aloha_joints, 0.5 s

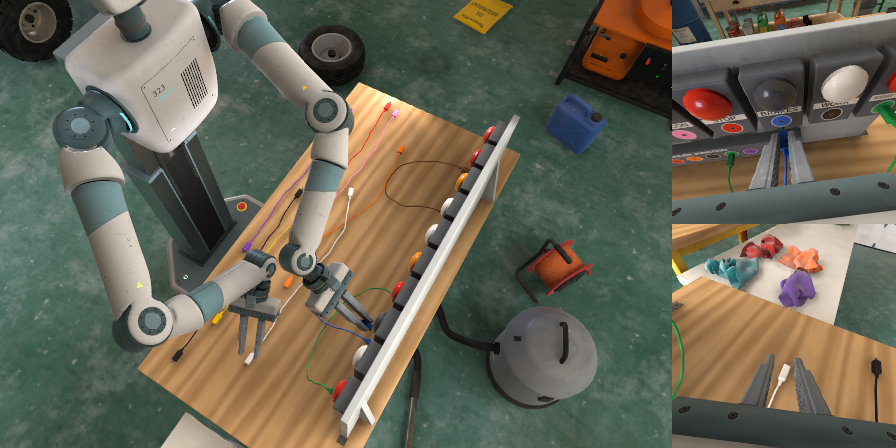R joints 68 39 -114 109 -141 104 -23, 516 -379 67, 22 -67 -71, -95 -30 0, 32. L joints 84 -13 -113 65 -135 67 -81, 763 -185 210, 71 0 -70, 1 -100 0, 14. Torso joints 875. Base. Camera 911 -521 1446, -26 38 -89, 85 52 -2
[1.475, -0.219, -1.970, 1.141, -2.363, 1.164, -1.417, 0.11, 1.183, 0.682, -1.996, 1.907, -2.459, 1.810, -0.395, 0.25, 0.875, 0.000, 0.000, 0.000]

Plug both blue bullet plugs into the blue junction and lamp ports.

[1.475, -0.220, -1.969, 1.139, -2.362, 1.164, -1.418, 0.00, 1.157, 0.674, -1.988, 1.874, -2.452, 1.803, -0.368, 0.25, 0.875, 0.000, 0.000, 0.000]
